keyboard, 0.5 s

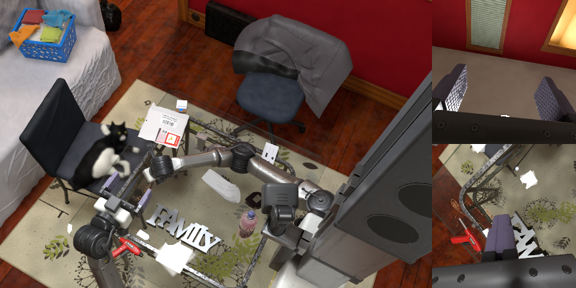R -176 1483 715, -30 92 23, 82 13 56, 0. L -173 1014 454, 46 0 89, -89 0 46, 94. Base. Camera 2482, 5 86 51, 100 -6 0

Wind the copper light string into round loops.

R> a9 r62 s13 i6 q18 j5
